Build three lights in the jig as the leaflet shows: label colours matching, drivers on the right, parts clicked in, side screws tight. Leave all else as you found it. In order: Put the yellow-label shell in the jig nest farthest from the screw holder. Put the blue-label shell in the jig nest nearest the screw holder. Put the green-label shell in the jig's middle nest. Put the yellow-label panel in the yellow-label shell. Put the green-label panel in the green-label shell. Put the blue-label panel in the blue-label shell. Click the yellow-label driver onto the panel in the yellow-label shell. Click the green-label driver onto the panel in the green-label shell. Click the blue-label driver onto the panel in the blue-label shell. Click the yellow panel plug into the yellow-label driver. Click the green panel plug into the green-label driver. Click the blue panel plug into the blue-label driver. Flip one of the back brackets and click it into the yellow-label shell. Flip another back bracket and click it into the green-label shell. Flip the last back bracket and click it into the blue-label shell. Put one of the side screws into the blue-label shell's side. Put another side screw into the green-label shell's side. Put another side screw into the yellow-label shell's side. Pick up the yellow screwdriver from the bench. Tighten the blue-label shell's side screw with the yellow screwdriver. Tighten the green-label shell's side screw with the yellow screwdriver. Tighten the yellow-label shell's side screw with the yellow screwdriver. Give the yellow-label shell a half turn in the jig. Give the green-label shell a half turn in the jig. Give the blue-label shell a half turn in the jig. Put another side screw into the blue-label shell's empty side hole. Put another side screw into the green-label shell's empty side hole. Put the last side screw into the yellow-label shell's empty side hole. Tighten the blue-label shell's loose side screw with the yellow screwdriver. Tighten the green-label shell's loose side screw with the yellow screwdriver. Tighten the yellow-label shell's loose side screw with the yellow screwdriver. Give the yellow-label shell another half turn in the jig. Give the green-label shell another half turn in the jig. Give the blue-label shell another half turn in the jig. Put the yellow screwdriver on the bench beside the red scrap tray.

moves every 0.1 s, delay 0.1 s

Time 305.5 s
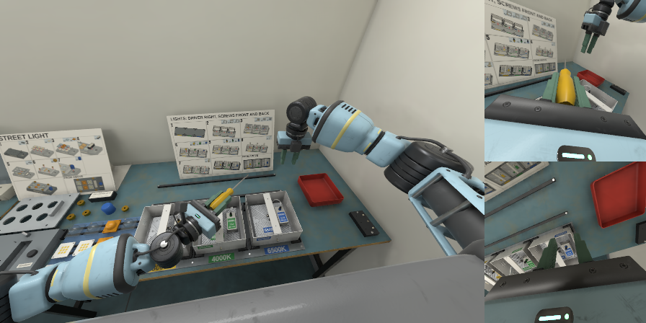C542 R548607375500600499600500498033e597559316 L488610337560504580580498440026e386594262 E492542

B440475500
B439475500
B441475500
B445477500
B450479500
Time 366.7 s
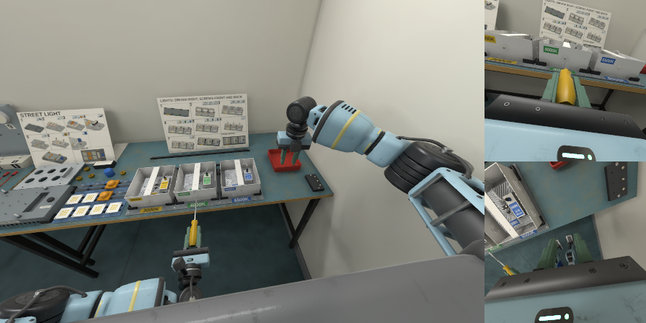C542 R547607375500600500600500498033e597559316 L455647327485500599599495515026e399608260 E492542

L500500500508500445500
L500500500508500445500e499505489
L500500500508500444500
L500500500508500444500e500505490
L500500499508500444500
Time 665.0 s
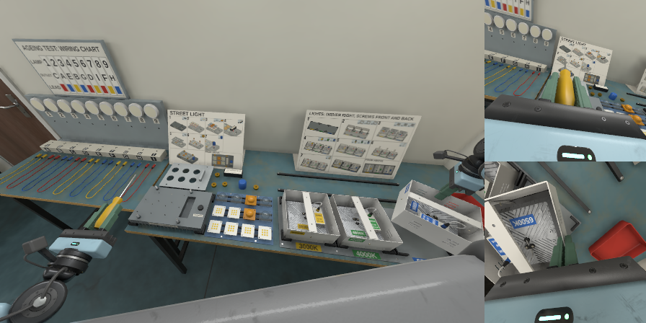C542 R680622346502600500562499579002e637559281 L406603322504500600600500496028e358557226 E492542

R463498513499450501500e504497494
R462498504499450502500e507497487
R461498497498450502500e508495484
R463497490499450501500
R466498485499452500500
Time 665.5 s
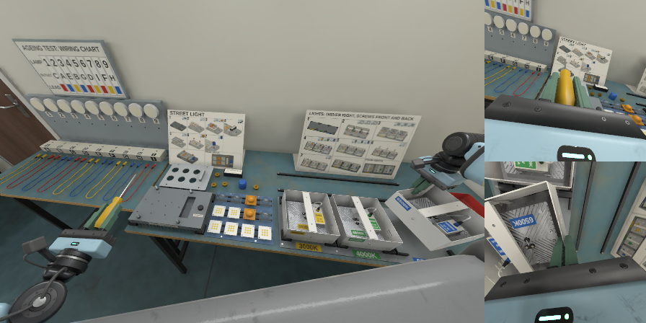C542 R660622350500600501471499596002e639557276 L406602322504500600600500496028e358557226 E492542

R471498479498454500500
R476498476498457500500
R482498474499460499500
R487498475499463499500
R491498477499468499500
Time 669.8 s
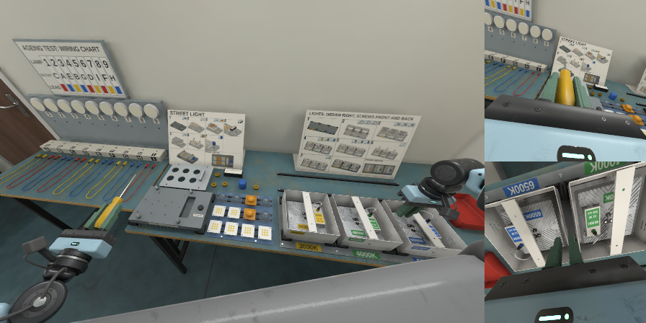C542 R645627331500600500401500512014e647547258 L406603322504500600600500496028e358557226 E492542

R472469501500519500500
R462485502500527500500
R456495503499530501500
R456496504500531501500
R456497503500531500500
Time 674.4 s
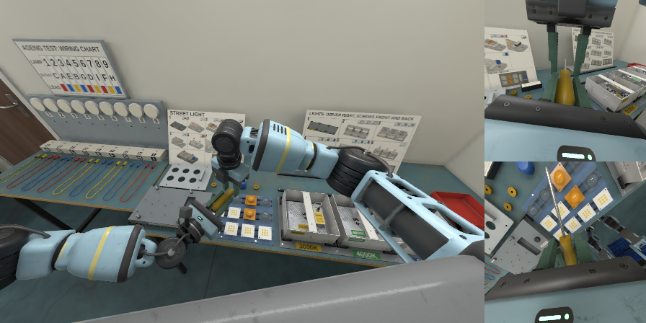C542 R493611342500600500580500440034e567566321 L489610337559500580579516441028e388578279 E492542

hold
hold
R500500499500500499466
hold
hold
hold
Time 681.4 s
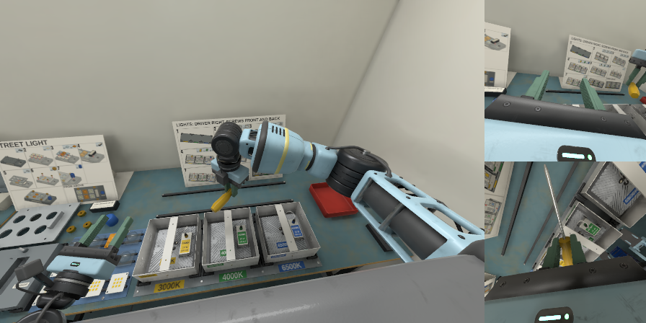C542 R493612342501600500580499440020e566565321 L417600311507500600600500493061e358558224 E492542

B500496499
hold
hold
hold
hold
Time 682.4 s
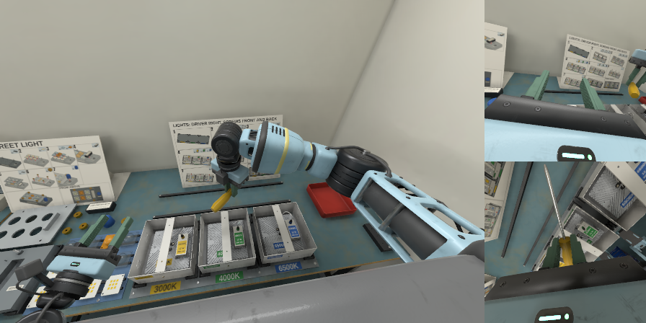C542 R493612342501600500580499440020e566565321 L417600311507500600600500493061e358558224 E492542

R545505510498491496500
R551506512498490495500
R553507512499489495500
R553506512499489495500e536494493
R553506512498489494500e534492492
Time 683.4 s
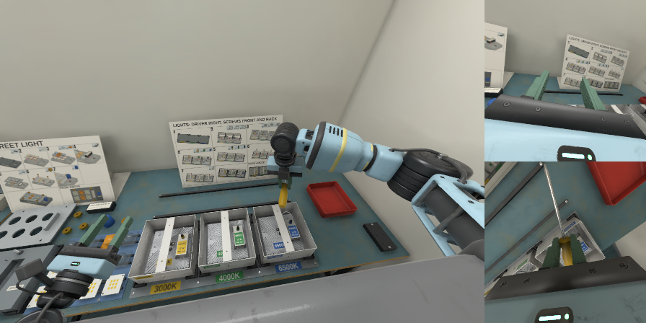C542 R548619355520598499595481477020e604562313 L417600311507500600600500493061e358558224 E492542

R553505512499490494500
R553506513498489494500
R552506513498489495500
R552507513499490495500e519494488
R552508513499492496500e517494488
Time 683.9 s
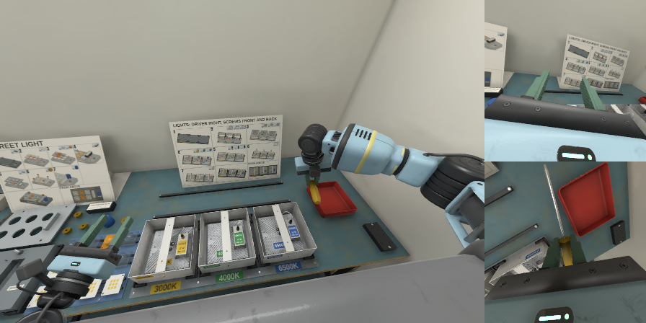C542 R574622361528596500596472495020e613560307 L417600311507500600600500493061e358558224 E492542

R552510513499494497500e515498488
R551511513500495497500e513500489
R550514513500496498500e510501491
R549514514500497499500
R549515513
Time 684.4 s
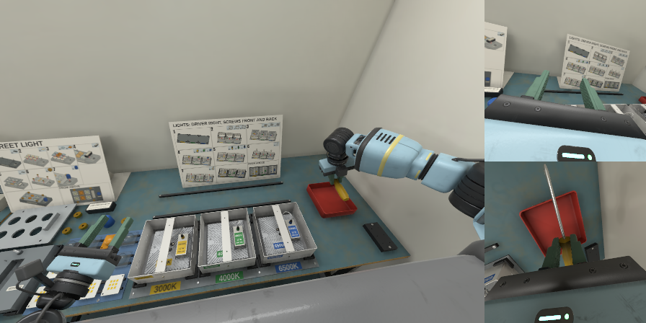C542 R605628369533594502594467507020e621559300 L417600311507500600600500493061e358558224 E492542

R548517513
R547518513
R538521511
R528525508
R517526505
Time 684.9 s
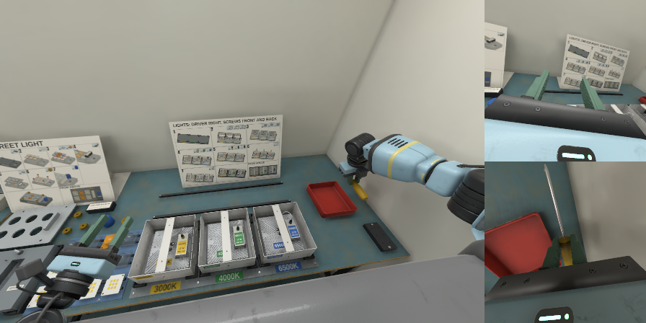C542 R627637375533594502594467508020e620563300 L417600311507500600600500493061e358558224 E492542

R509525502
R503516501
hold
hold
hold
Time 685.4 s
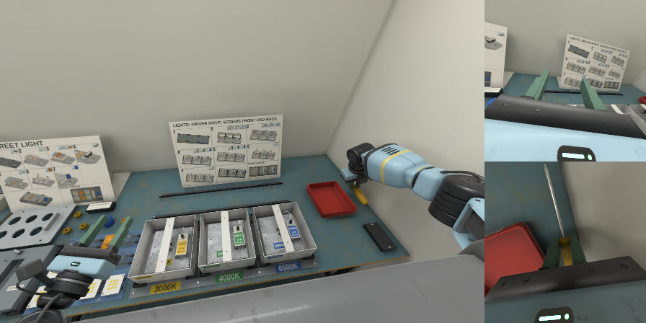C542 R633647376534594503594466508020e616568302 L417600311507500600600500493061e358558224 E492542

hold
R500509500
R501518500
R501519500
R501513500
R500510500
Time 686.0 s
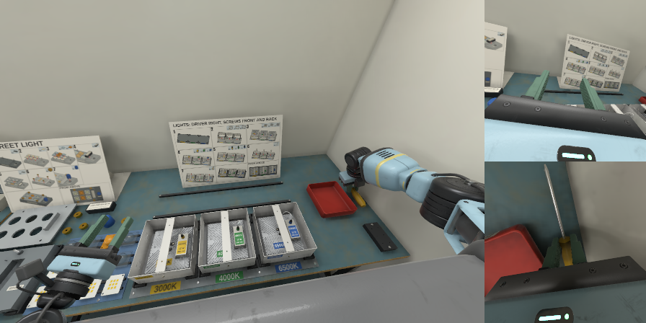C542 R633652376534594503594466508020e614571303 L417600311507500600600500493061e358558224 E492542

R500507500
R500505500
hold
hold
hold
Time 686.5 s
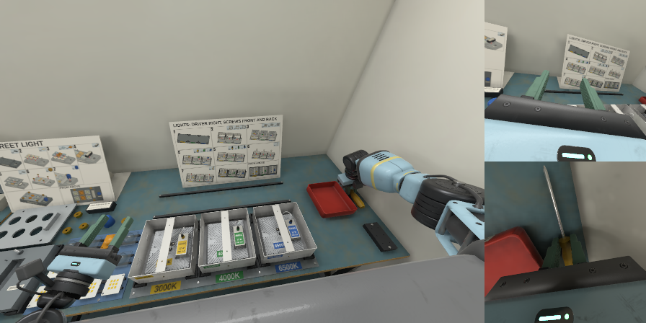C542 R633655376534594502594466508020e611573304 L417600311507500600600500493061e358558224 E492542

hold
R501502499
R501502499501501500510
R502502499501501500505
R501502500
hold
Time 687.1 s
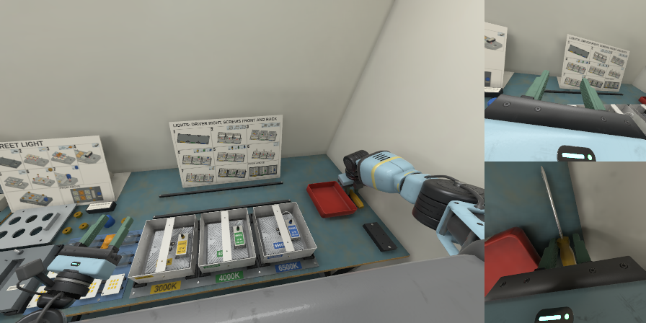C542 R633655376534594503594466507025e612573304 L417600311507500600600500493061e358558224 E492542

hold
hold
R500502500500500500507
hold
hold
hold
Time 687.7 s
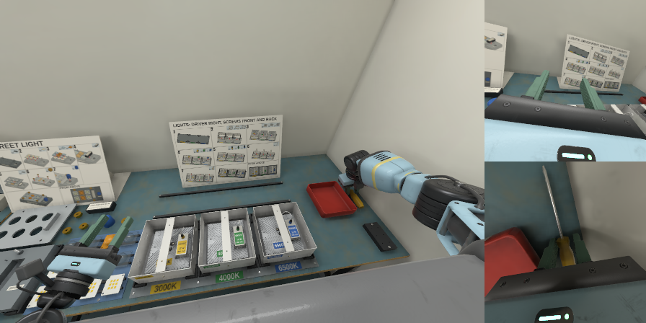C542 R634655376534594503594466507030e612573304 L417600311507500600600500493061e358558224 E492542

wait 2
R498501500
R496490499e508490498
R494478499500500500519
R492470495
R485471489
R477472483
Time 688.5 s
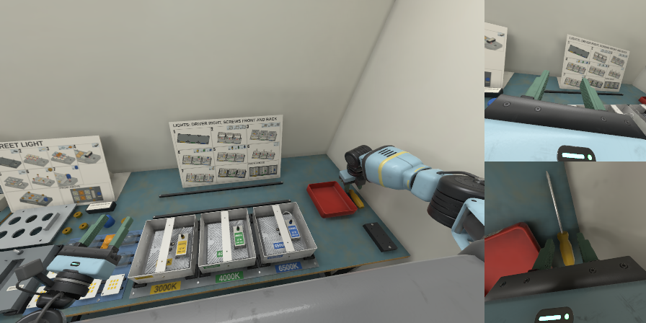C542 R632647375535594503594465507050e617568302 L417600311507500600600500493061e358558224 E492542

R469472477
R465473474
R465472474
R465473474
R465473473e508488493
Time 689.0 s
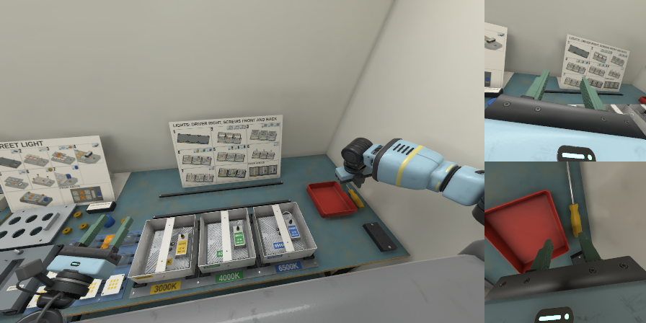C542 R615632363534594503594465507050e628560294 L417600311507500600600500493061e358558224 E492542

R465473473e506488496
R466474475
R472479479499500500500
R479484484
R488492491
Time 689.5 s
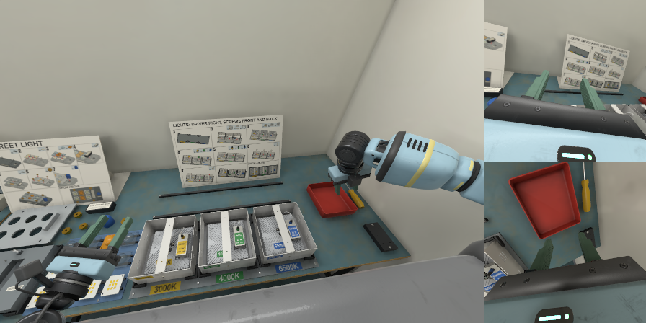C542 R598618349534594503594465507050e631555291 L417600311507500600600500493061e358558224 E492542

hold
hold
hold
hold
hold
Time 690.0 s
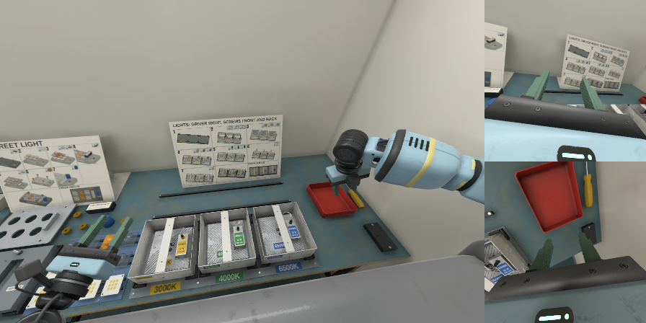C542 R595616347534594503594466507050e630555292 L417600311507500600600500493061e358558224 E492542

hold
hold
hold
hold
hold
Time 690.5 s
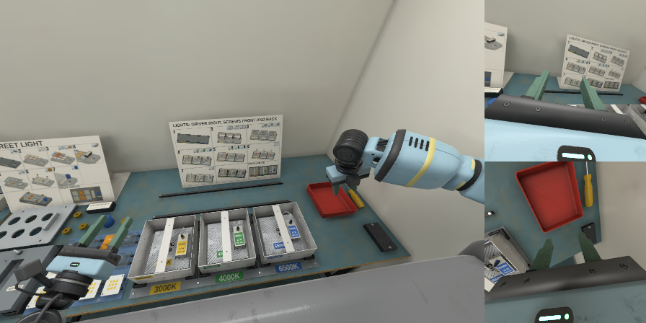C542 R595616347534594503594466507050e630555292 L417600311507500600600500493061e358558224 E492542

hold
hold
hold
hold
hold
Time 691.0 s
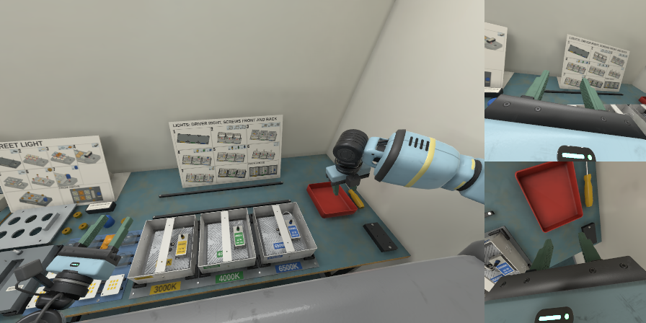C542 R595616347534594503594466507050e630555292 L417600311507500600600500493061e358558224 E492542

done
